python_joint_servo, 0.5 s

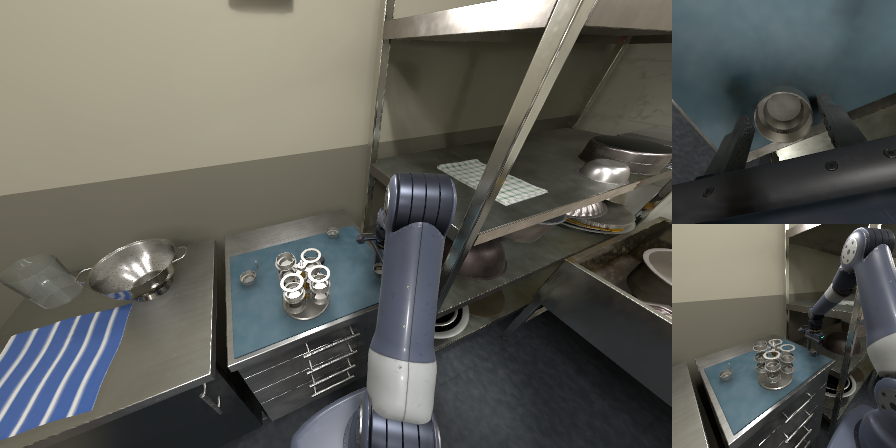R joints 31 42 83 0 56 69, 471 -241 39, -1 1 -100, 98 -17 -1, 66. Torso joints 502. Base. Camera 21 120 671, 73 -30 -61, -38 -93 0
arm.servo_j([0.533, 0.725, 1.454, 0.002, 0.971, 1.211])
arm.gripper.move(0.066)
torso.move(0.502)
base.move(0.000, 0.000, 0.000)

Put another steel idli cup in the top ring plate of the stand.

arm.servo_j([0.531, 0.726, 1.451, 0.002, 0.974, 1.212])
arm.gripper.move(0.044)
